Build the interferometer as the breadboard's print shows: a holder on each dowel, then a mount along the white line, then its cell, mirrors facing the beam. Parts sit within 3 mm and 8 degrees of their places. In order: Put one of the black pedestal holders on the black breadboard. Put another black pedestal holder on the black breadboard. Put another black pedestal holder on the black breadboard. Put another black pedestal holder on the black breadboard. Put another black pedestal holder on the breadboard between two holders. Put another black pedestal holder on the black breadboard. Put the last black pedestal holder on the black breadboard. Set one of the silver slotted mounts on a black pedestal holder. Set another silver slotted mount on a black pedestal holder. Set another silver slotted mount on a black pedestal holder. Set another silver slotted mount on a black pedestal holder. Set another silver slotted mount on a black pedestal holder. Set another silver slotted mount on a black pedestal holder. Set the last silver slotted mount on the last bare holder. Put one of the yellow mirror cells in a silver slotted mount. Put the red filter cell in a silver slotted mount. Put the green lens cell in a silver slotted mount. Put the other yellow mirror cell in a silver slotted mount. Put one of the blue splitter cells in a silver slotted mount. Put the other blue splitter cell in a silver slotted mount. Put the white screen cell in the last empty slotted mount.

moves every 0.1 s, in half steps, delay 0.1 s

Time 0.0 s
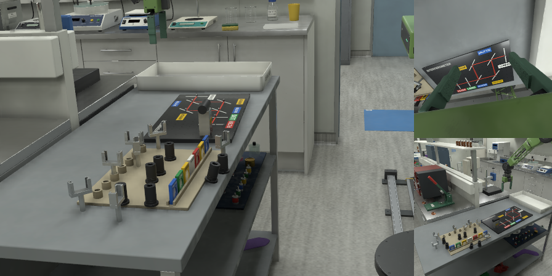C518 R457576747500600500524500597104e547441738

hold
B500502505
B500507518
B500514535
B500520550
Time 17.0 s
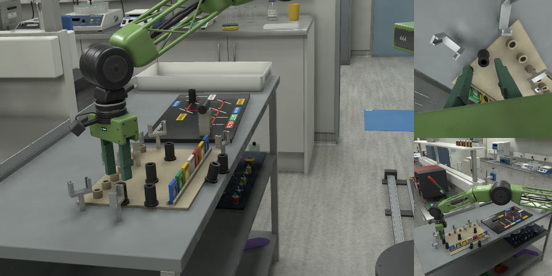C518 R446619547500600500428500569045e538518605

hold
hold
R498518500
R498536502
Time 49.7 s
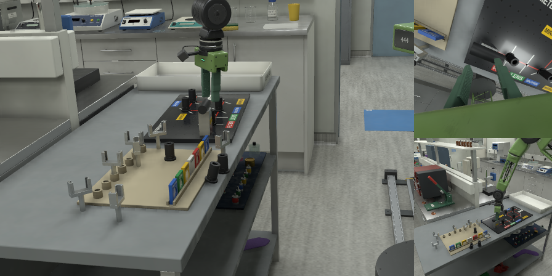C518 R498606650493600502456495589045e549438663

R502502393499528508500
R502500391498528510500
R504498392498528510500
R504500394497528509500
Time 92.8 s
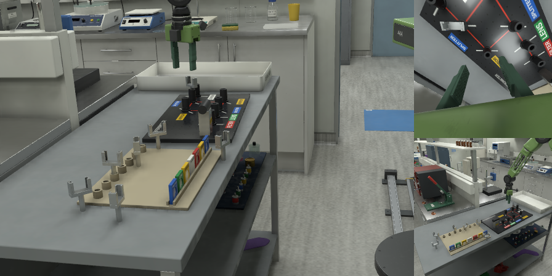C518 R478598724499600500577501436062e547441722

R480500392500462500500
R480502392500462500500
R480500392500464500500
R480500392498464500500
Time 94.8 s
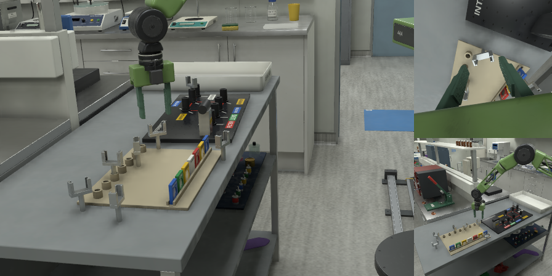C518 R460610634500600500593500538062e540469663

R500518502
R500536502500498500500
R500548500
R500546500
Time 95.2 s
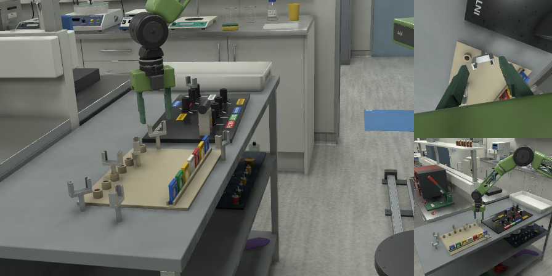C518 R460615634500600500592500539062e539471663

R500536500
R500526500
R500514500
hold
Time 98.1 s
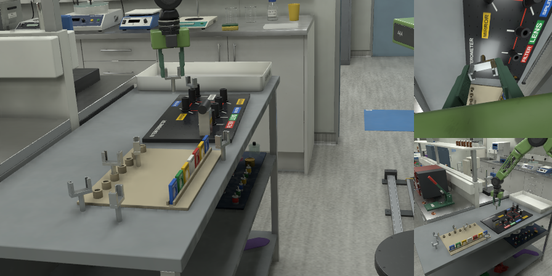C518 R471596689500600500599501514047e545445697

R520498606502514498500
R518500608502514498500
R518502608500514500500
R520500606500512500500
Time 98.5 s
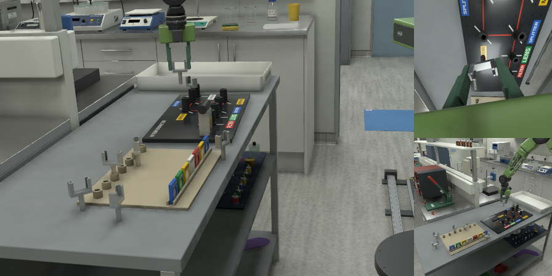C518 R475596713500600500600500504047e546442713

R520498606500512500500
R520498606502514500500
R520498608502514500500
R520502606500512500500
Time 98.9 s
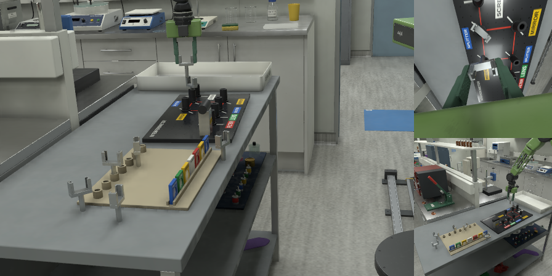C518 R480596736500600500600500494047e548440728

R520508604500512500500
R519514598500512500500
R514526579500510500500
R508536555502508500500
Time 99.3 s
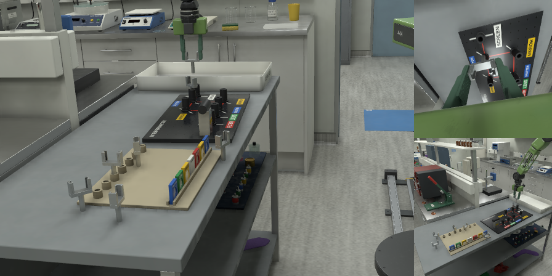C518 R484598758500600500599500485047e550440744

R505538532
R502532514500502500500
R501518504
hold
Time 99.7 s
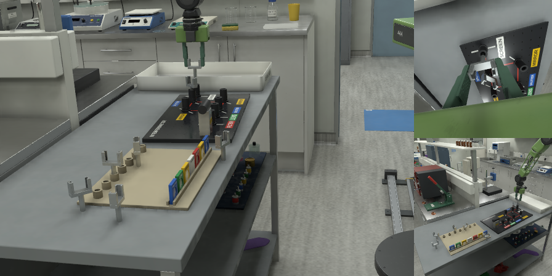C518 R485606764500600500598500482047e547445750

hold
R500500500
hold
hold
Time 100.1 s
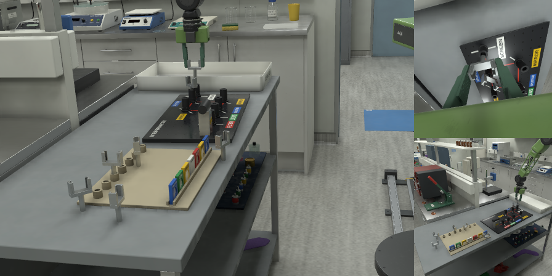C518 R485606764500600500598500482047e547446750

R500510500
R500520502
R500522502
R502518500
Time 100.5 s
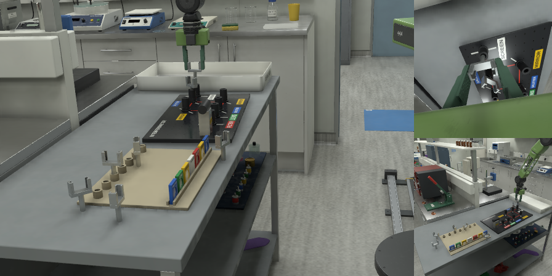C518 R485609765500600500598500482047e546447750

R502520498
R500524500
R498526500
R500522500
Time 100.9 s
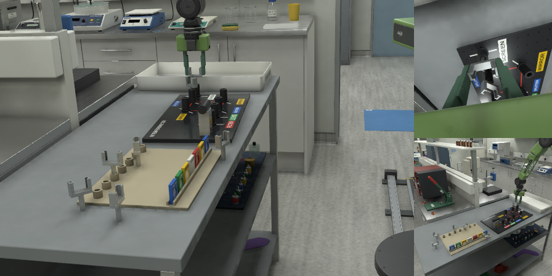C518 R485613765500600500598500482047e544451751

R500520500
R500514500
R500508500
hold
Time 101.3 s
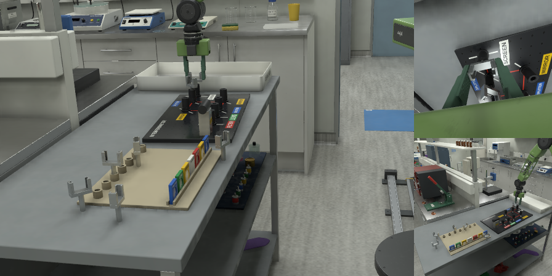C518 R485617764500600500598500482047e542454751

hold
R500502502500500500515
hold
hold
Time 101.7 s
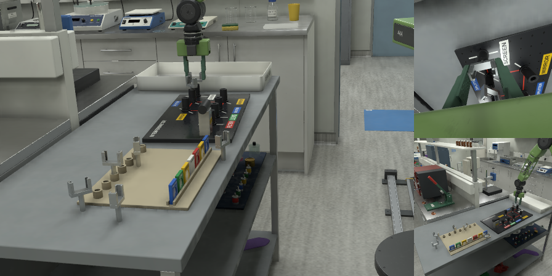C518 R485617765500600500598500482050e542454751

hold
hold
hold
hold
hold
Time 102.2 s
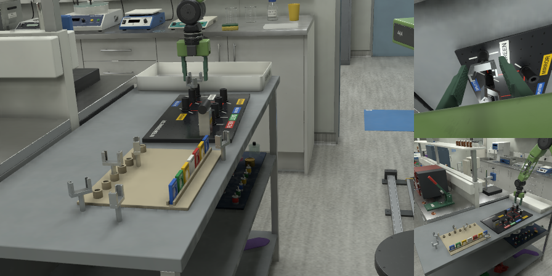C518 R485617765500600500598500482062e542454752

hold
R500480500
R499460496
R497452480500494500500
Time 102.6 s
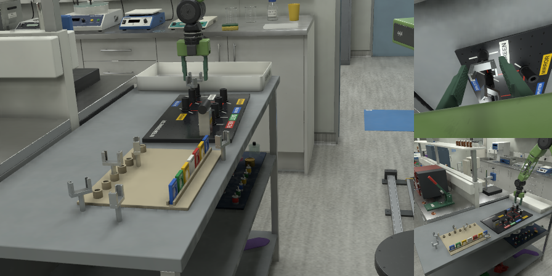C518 R485616765500600500598500482062e543453751

R492458459500486500500
R484472432500476500500
R480484408500470500500
R478496396500468500500
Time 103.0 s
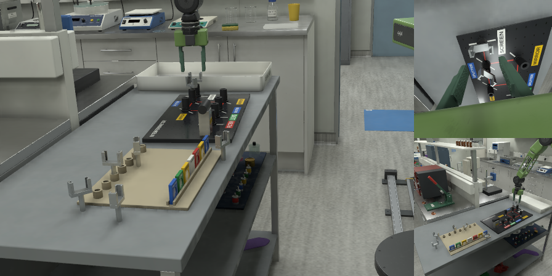C518 R483607756500600500600500493062e545447744

R478498394500466500500
R478498396500466500500
R478500396500466500500
R478500396500466500500
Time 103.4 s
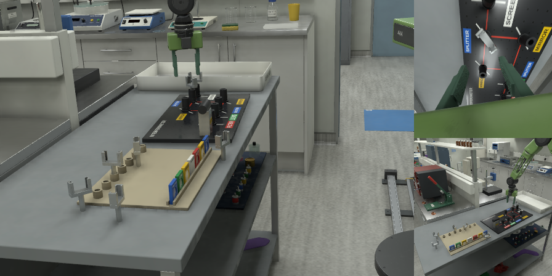C518 R478606733500600500598500518062e543447728

R478500396500466500500
R478502396500466500500
R476502396498468500500
R478498396498468500500
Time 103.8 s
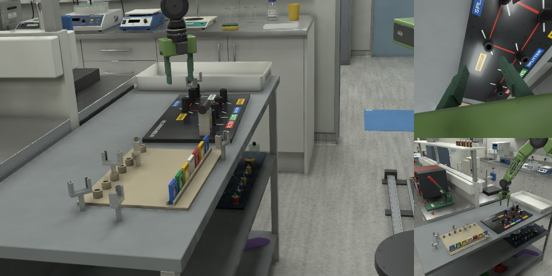C518 R473606710500600501590500543062e541449712

R478498396500466500500
R478500394500466500500
R478502396500466500500
R478502396500466500500
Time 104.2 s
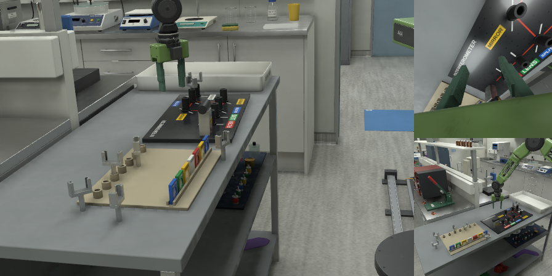C518 R468606687500600500577500564062e540453697

R478500396498466500500
R476500396498466500500
R476500396500468500500
R478500396500468500500
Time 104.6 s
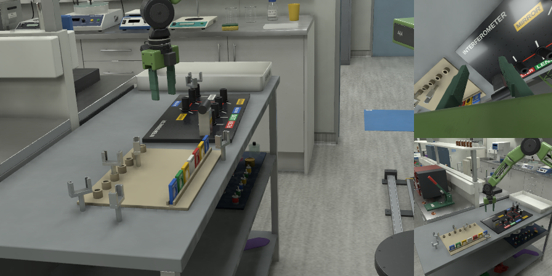C518 R463606665500600500557500582062e540458683

R478500396500466502500
R478502396498466502500
R478502394498466500500
R476500396500466500500
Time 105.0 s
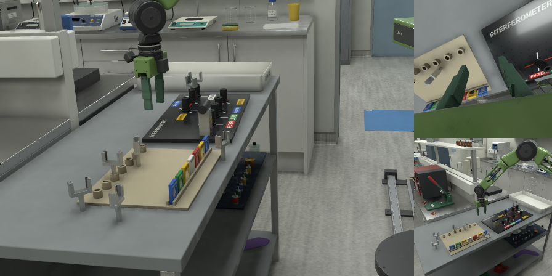C518 R459606645500600501538499593062e540466669

R478502396500468500500
R479504398500468500500
R480508406500468500500
R482510418498472500500
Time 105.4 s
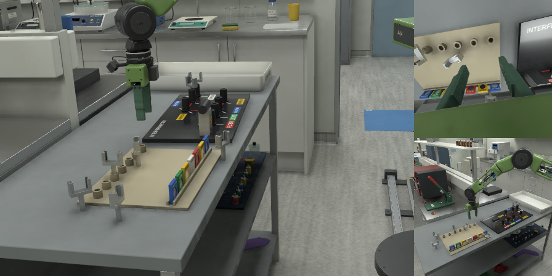C518 R453606619500600501510499599062e540476655

R484512434498478502500
R489514453498484502500
R493516469500490500500
R498512486500494500500
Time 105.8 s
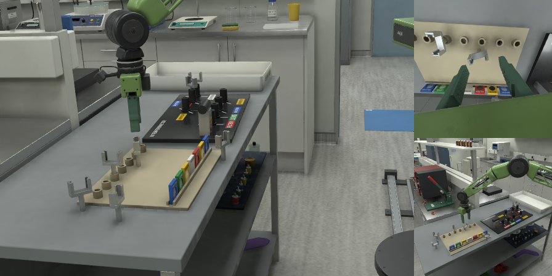C518 R450609604500600500492500600062e540487647

hold
hold
hold
hold
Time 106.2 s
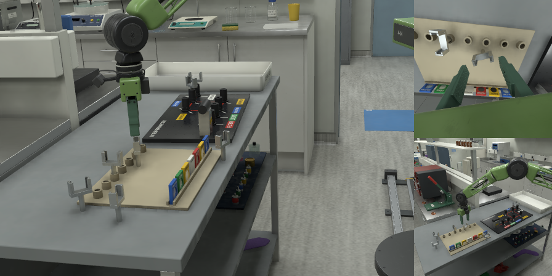C518 R449610602500600500490500599062e539489646

hold
R500516500
R500536500
R500546500
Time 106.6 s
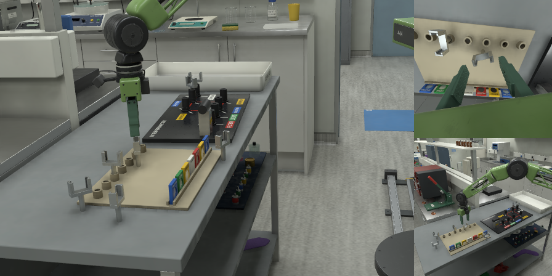C518 R449611602500600500490500599062e539490646

R500544500
R500538500
R500528498
R500512500
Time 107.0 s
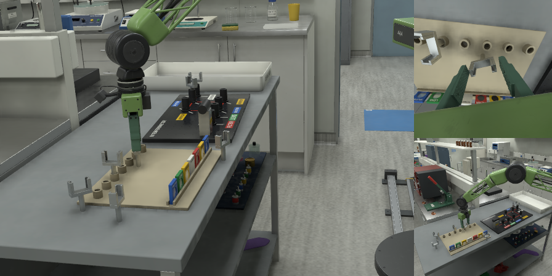C518 R449621602500600500490500599062e537496645

hold
R500500500500502500477
hold
hold
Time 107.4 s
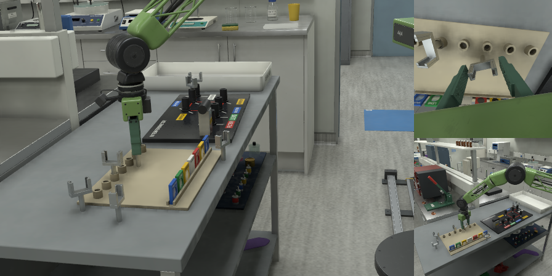C518 R449623602500600500490500600061e537497645

hold
hold
hold
hold
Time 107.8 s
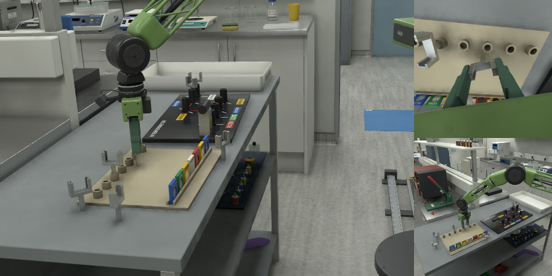C518 R449623602500600500491500600047e537497645

hold
R500480502500498500490
R503458508500496500500
R512440525500494500500
R519436544500492500500
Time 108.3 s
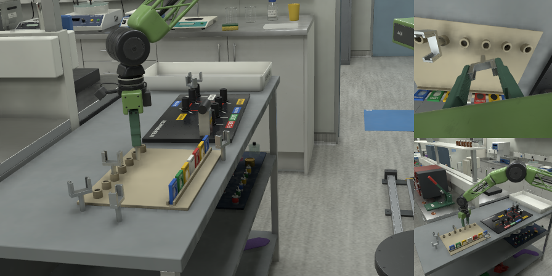C518 R450618603500600500489500599047e538493645

R526442567500492498500
R535454586500490498500
R541470597500490500500
R543480601500490500500
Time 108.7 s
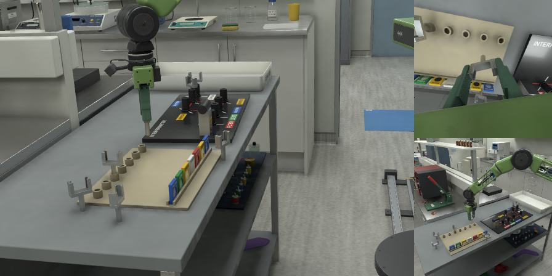C518 R457606619500600500482500598047e541475654

R544488603502490498500
R542496605502490498500
R542498603500490500500
R542500603500490500500
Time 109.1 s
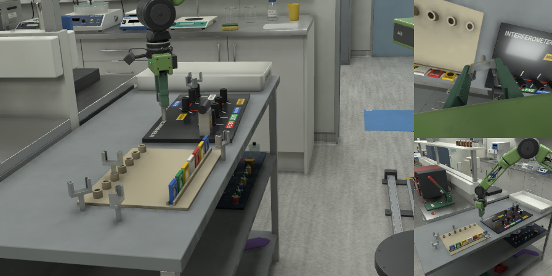C518 R466604641500600500474500597047e544460667

R544498603502490500500
R544500603502490498500
R542498603500490498500
R542500603500490500500
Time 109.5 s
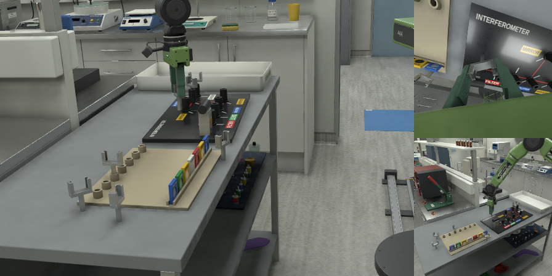C518 R476604664500600500467500594047e545450680

R544500603500490500500
R544500603502490500500
R542500603502490500500
R544498603500490498500
